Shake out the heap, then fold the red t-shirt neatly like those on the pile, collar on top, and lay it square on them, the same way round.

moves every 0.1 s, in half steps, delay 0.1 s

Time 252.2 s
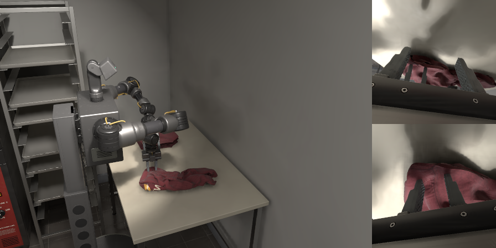C526 R449767631500600500596500526036e490669597 L447760668515582445597500526080e404672750

hold
hold
hold
hold
R500500500
hold
hold
R500500500
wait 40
R500500500500500500493
hold
R500502500500500500493
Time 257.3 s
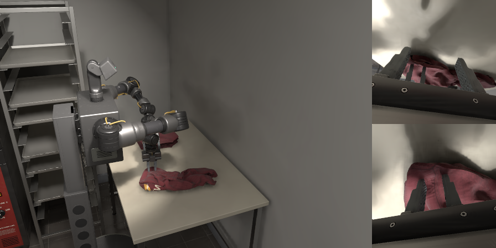C526 R450767631500600500596500526028e490669597 L447760668515582445597500526080e404672750

hold
hold
R500500500502500501493
hold
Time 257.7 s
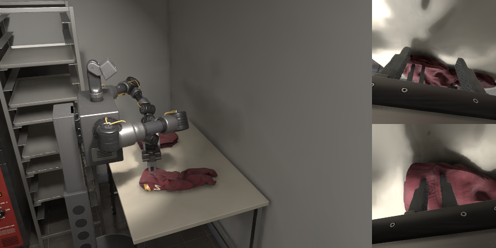C526 R450768631500600499596500526021e490670597 L447760668515582445597500526080e404672750

R501500498500500500500
hold
R500500500
R500500500500500500494
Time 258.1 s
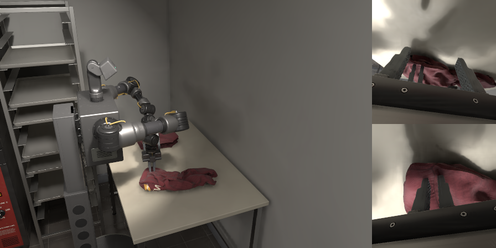C526 R450768631500600500596500526014e491670597 L447760668515582445597500526080e404672750

hold
hold
hold
R498502499500500500495
hold
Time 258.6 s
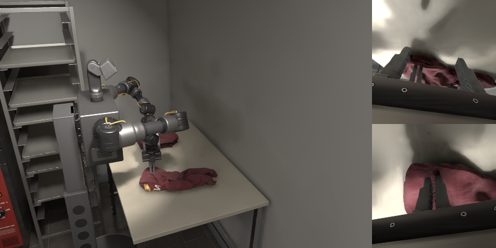C526 R450768631500600500596500526000e490670597 L447760668515582445597500526080e404672750

hold
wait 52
R500488500500508500507
R500474500500516500514
R500458500500524500500
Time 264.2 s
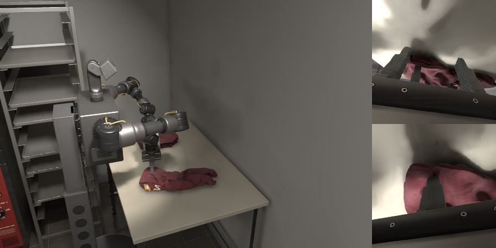C526 R449767631500600500597500524000e490669597 L447760668515582445597500526080e404672750

R499454498500530500515
R501464498500534500500
R500480500500534500506
R498490501500534500500
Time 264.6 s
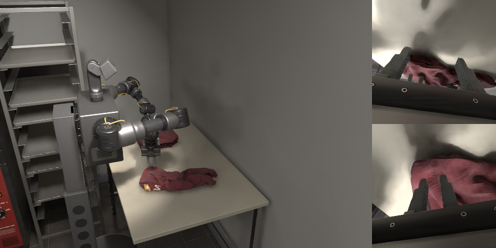C526 R449759631500600500600500503022e492664596 L447760668515582445597500526080e404672750

R498496499498536499507
R498498499498536499500
R498498501500536500506
R498498501500536500500e501498498
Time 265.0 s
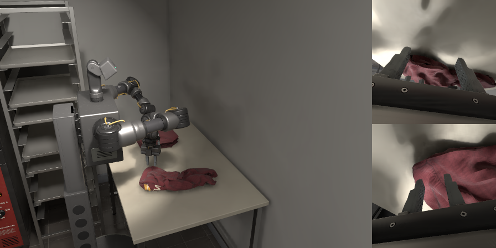C526 R449757631500600500597500477035e491664596 L447760668515582445597500526080e404672750

R500500500500534500506
R500500500500534500500e498490506
R498500501500536500506e496480507
R498498501500536500500
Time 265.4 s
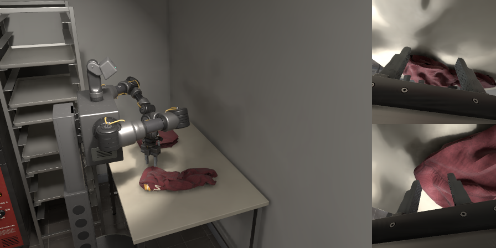C526 R449757631500600500588500452047e491664596 L447760668515582445597500526080e404672750

R498498499500536500506
R498498499500536500500
R498500499500534500506 L501500498
R500500500500536500500
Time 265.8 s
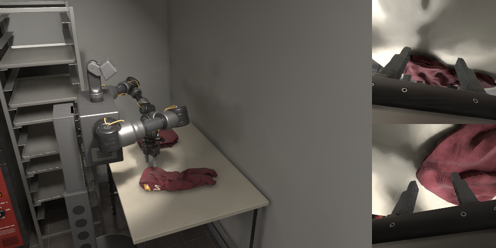C526 R448757631500600500572500430059e491663597 L447760668515582445597500526080e404672750

R499500502500536500506
R498500501500534500500
R498502499500534500504e498500506
R498508499500534500500
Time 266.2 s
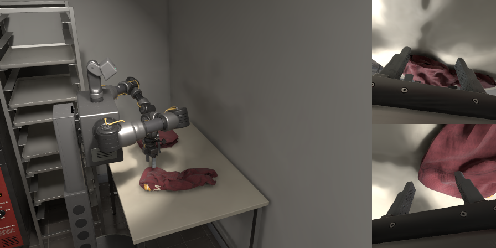C526 R448757632500600500551500414071e491664597 L447760668515582445597500526080e404672750

R498518499500530500500
R498534499500522500500
R498546499500514500500
R499540498500508500500
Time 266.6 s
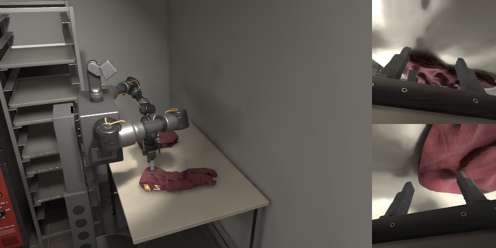C526 R448761632500600500531500405075e491668597 L447760668515582445597500526080e404672750

R499524498501504498500
R500510500
R500502500500500500500
R500500500
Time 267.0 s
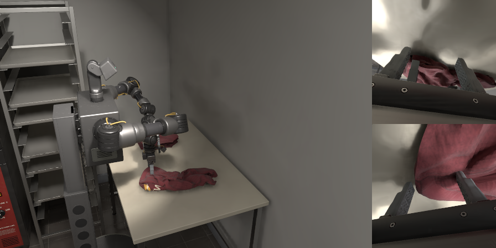C526 R448767631500600500526500404075e490673597 L447760668515582445597500526080e404672750

hold
hold
R500504500
R500506500500500500487
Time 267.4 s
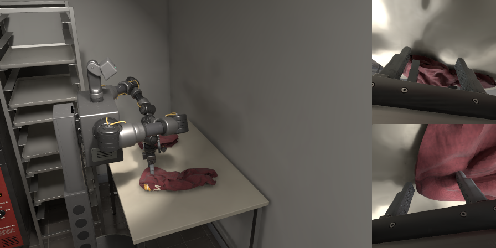C526 R448767632500600500526500404075e490673597 L447760668515582445597500526080e404672750

R499504496
R500502494500500500475
R502500492
R502500492500500500490
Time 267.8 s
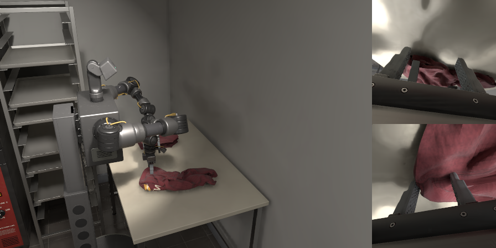C526 R448768631500600500527500404055e490674597 L447760668515582445597500526080e404672750

R502500492500500500490
R502500492500500500490
R502500494500500500490
R502500494500500500490
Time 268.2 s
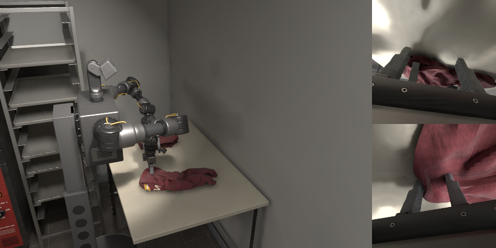C526 R448768630500600500527500404039e491674596 L447760668515582445597500526080e404672750

R502500492500500500490
R502500492500500500490
R502500492500500500490
R502500494500500500490
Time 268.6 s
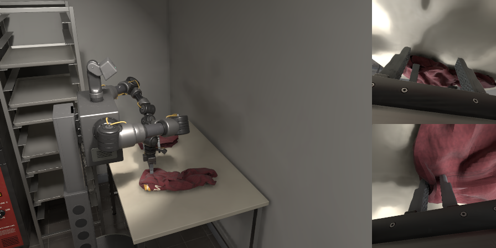C526 R449768628500600500526500404021e492674595 L447760668515582445597500526080e404672750

R501500496500500500491
R501500498500500500495
hold
hold
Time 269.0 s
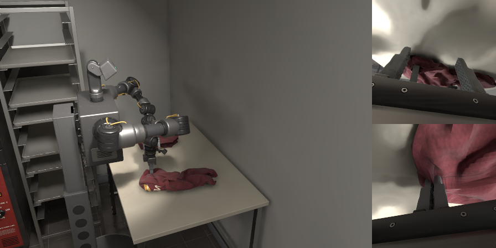C526 R449768627500600500527500404003e492674594 L447760668515582445597500526080e404672750

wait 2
R498500499500500500490
R501496498
R501488496
R501478496
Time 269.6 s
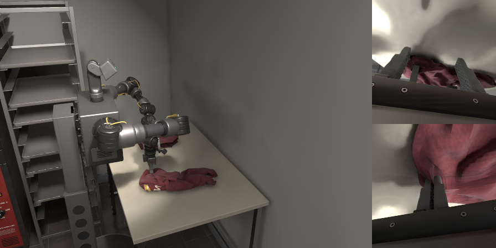C526 R449768627500600500527500404003e492674594 L447760668515582445597500526080e404672750

R504468495
R504464493
R502462492e506462495
R502466494e501452502
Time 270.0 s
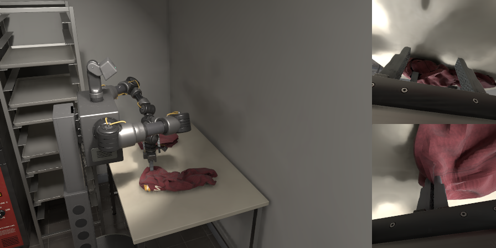C526 R449762626500600500527500404003e494669593 L447760668515582445597500526080e404672750

R501478496e499456504
R501488498e497474503
hold
hold
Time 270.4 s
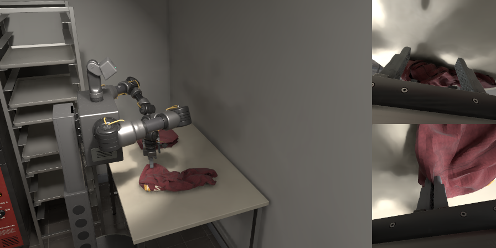C526 R450757625500600500527500404003e493660593 L447760668515582445597500526080e404672750

hold
hold
hold
R500500508500496500500 L498490508502504499500
R500500519500494500500 L495480515507510496496
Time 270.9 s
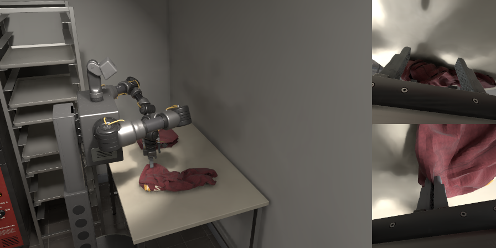C526 R450757625500600500527500404003e493660593 L447760668515582445597500526080e404672750

R500502527500490500500 L493472523512518493500
R498506533500488500500 L492468527515522492493e497458503
R498510535502486501500 L491466531517524491500e497454503
R498512533502486499500 L491470531517524491497
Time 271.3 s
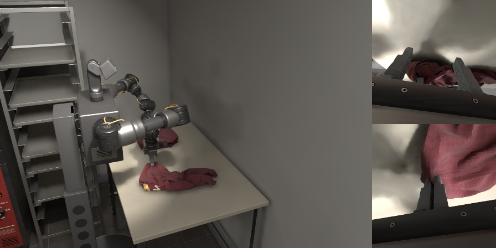C526 R450757630500600499532500405003e491660596 L446756672513585449598495517073e403666751

R499514531500488500500 L490474533517522493500
R500512534500488500500 L492474533516524490500
R499518531500486500500 L490482533515524492500
R498522529502486501500 L490484533516524495500
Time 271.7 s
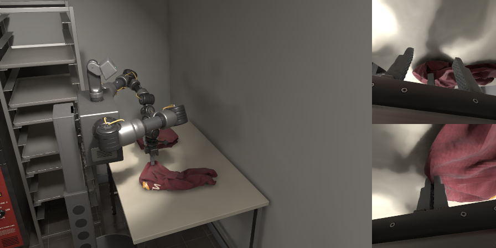C526 R450760638500600500542500409003e488663600 L444748679511590459599486495070e401658751

R499526529502486499500 L489484534516526496500
R500530527501486498500e482532518 L489486534516526496500
R498536527500486500500e486544510 L491488535516524495500
R499536525500488500500e484540512 L491492535516524495500
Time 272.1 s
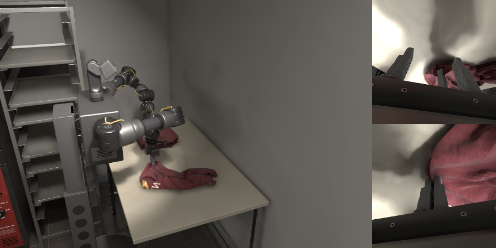C526 R450766644500600500552500414003e484667604 L442745687508594467595483475070e399654752

R499528518500490500500e487528509 L492494527511518497500
R499520510502494501500e493526504 L495498515507512498500
R501510504e501516496 L498500508
hold
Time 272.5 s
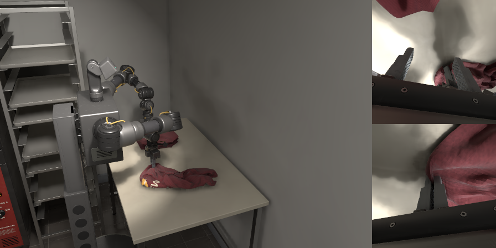C526 R449772648500600500558500418003e482675606 L440744693507596474590483461070e398651752

hold
hold
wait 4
R500498500500500500517
R500496500500500500532
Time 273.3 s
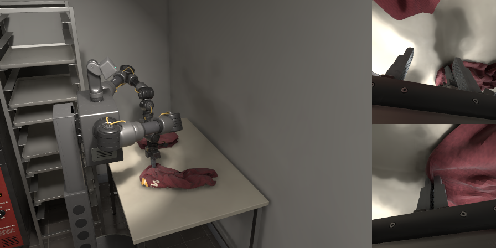C526 R450772648500600500558500418003e482675605 L440744693507597475590483460070e398651752

R498492499
R500486500500498500530
R501468498
R503446497500500500508
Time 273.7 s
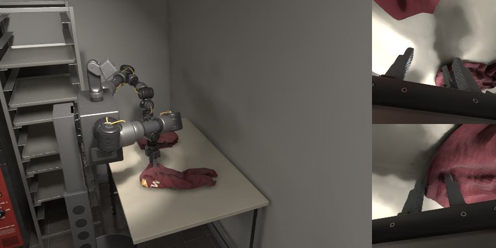C526 R449771648500600500558500419036e482674605 L440744693507597475590483460070e398651752

R506422494
R513408485
R526416464500506500500e529412467
R538434438498512499500e541422448 L501498498
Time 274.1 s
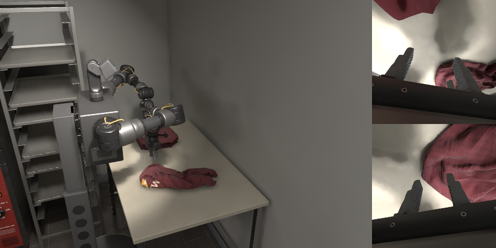C526 R451753646500600501558501418044e486663603 L440744693507596475590483460070e398651752

R545452420498512499500e551450430
R548468412500512500500e551468422
R549478408499512502500e544454419
R548482406499510502500e539452414
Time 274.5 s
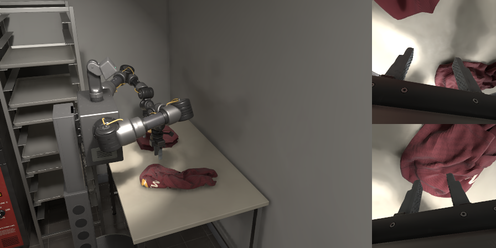C526 R461743629500600501550500413044e495650589 L440744693507596475590483460070e398651752

R546486405498510499500
R544488405498510499500
R544492403500510500500
R545496401499510502500
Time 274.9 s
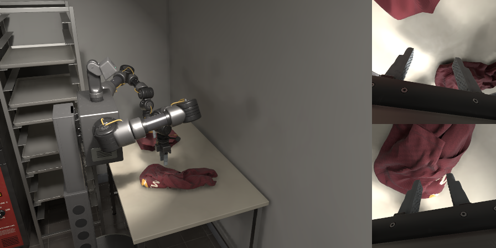C526 R471740608500600500543500410044e503643569 L440744693507596475590483460070e398651752

R542498402499508502500
R541496402498508499500
R539496401498508499500e505492387
R536498402500508500500e496494384
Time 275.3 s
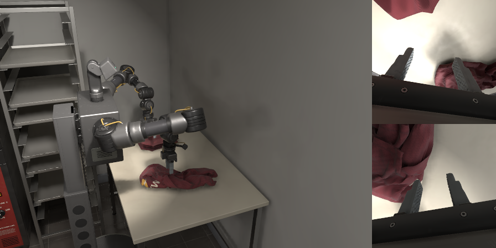C526 R479740589500600500538500407044e509643544 L440744693507597475590483460070e398651752

R537498400500510500500
R537498400498510499500
R535498398498508499500
R534500404500508500500
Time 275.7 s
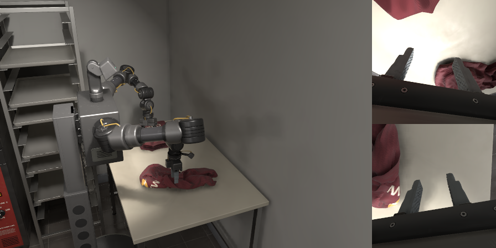C526 R487739565500600500531500405044e506643517 L440744693507596475590483460070e398651752

R524500428500506500500
R514500454498504499500
R506498481
hold
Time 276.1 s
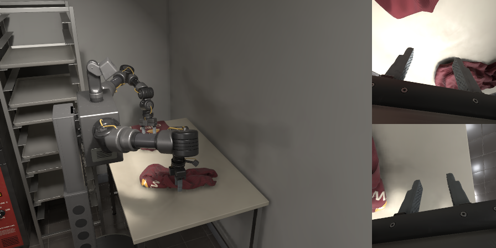C526 R491739551500600500527500404044e499645497 L440744693507597475590483460070e398651752

hold
R500500500
R499500502500502500500e502492507
R497502524500508500500
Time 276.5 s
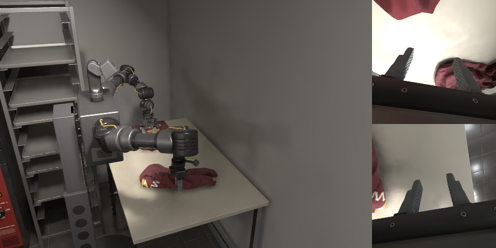C526 R492739551500600500527500404044e499645497 L440744693507596475590483460070e398651752

R495500551500512500500
R491502579500518500500
R489504599500524500500
R488506607500528500500e529494624
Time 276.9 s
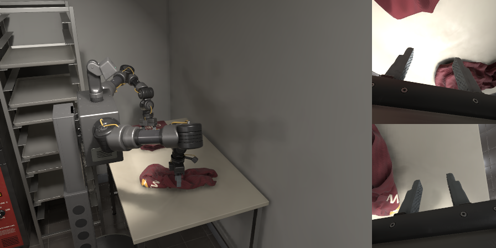C526 R491739561500600500518500402044e504644508 L440744693507597475590483460070e398651752

R488506607500528500497
R487510605500530500500
R489512605502530501500
R491512606502530499500
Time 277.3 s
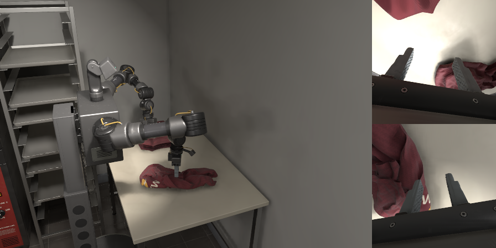C526 R488741587500600499494499400041e509644535 L440744693507597475590483460070e398651752

R491514604501528498500e491512606
R492520602500528500500e485516602
R494526601500530500500
R495536599502530501500
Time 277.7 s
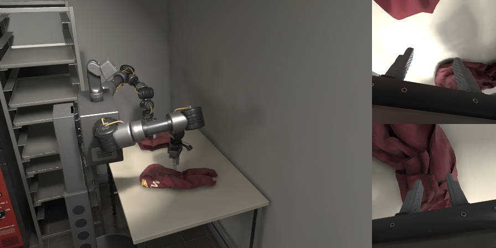C526 R487745609500600499472499404041e508647557 L440744693507597475590483460070e398651752

R495548593502528499500
R496558589501526498500
R498560583501524498500
R500546563502518499500
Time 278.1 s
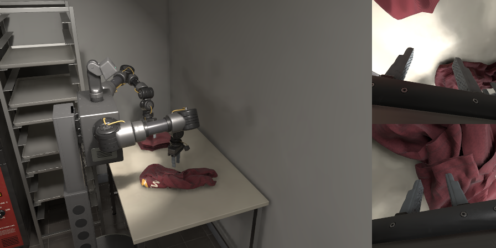C526 R486756629500600499453499412041e503657576 L440744693507597475590483460070e398651752

R502530536502512499500
R502516515
R501506502500502500500
hold
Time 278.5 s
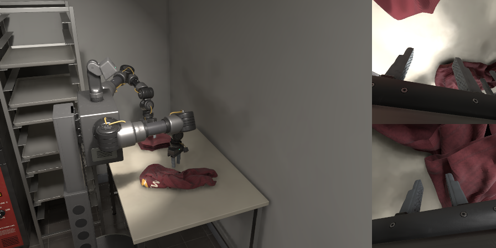C526 R486762637500600500446500416041e499664585 L440744693507597475590483460070e398651752

R501498498
R500500500
R500510500
R501522498500500500497
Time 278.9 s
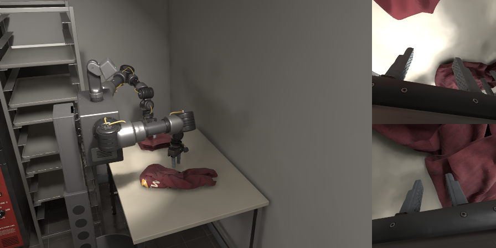C526 R486762637500600500446500416041e499664585 L440744693507597475590483460070e398651752

R502532499500500500497
R504542501e494524505 L500500500
R504546501e493528508
R502542501e494530506
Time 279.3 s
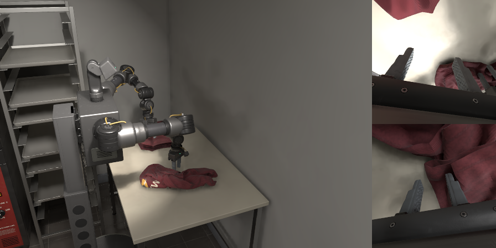C526 R487768637500600500446499416041e498669586 L440744693507597475590483460070e398651752

R502532501e496522501
R502520501
R501510498
hold
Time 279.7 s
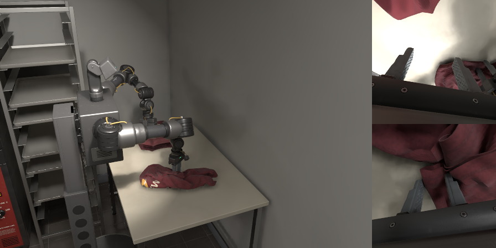C526 R487776637500600500446500416038e497673587 L440744693507597475590483460070e398651752

hold
hold
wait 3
R500506500
R500510500
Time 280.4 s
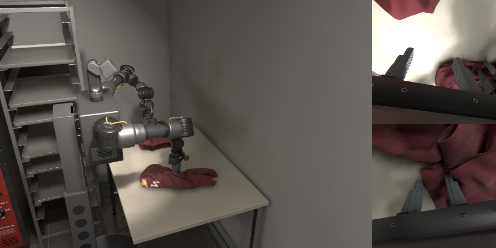C526 R487776637500600499446499416038e497674587 L440744693507597475590483460070e398651752

hold
hold
hold
R500508500502500499490
R502508501502500499490
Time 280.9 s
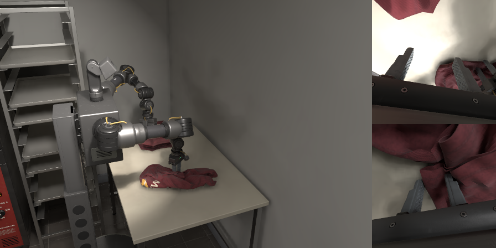C526 R487776637500600499446499416038e497674587 L440744693507597475590483460070e398651752

R501508502502500501490
R503508503502500501490
R503508505502500499490
R503508505502500499490
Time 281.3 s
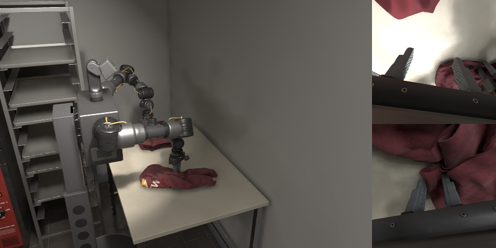C526 R487776637499600499446499416028e497674587 L440744693507597475590483460070e398651752

R503508505502500499490
R503508505501500498491
R503508503501500498490
hold
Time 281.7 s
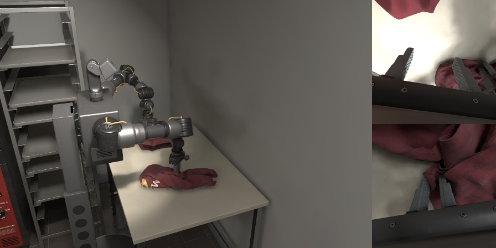C526 R487776638500600499446499416011e496674588 L440744693507597475590483460070e398651752

R502508501502500501495
hold
hold
hold
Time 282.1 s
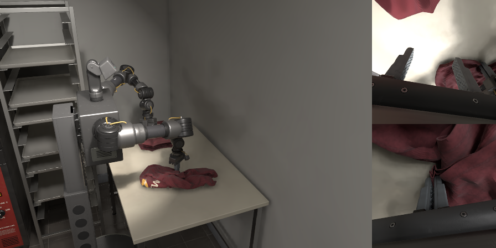C526 R487776638499600500446499416003e496674587 L440744693507597475590483460070e398651752

hold
R502508501501500498490
hold
hold
hold
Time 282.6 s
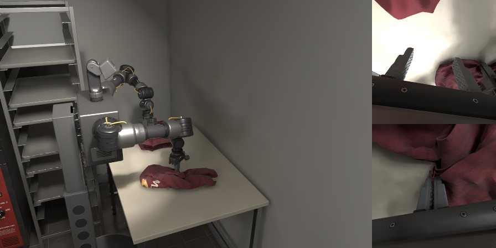C526 R487776638500600500446500416003e496674588 L440744693507597475590483460070e398651752

R500490500
R496470499
R493446496500502500500
R490430491500504500500
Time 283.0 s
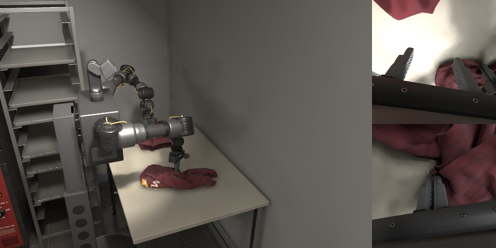C526 R487772638500600500446500416003e497672587 L440744693507597475590483460070e398651752

R491422489
R491424489499502502500e509440486
R491424487499504502500
R490426484499506502500
